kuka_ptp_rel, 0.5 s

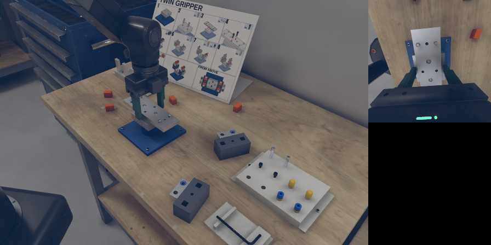R joints 20 45 92 0 43 -73, 488 -224 888, 0 0 -100, 79 -61 0, 70. Torso joints 494. Base. Camera -166 -437 1386, 77 13 -63, 16 -99 -1

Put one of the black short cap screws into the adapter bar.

PTP_REL {A1 -0.05, A2 -2.05, A3 -0.44, A4 -0.02, A5 2.51, A6 0.08}
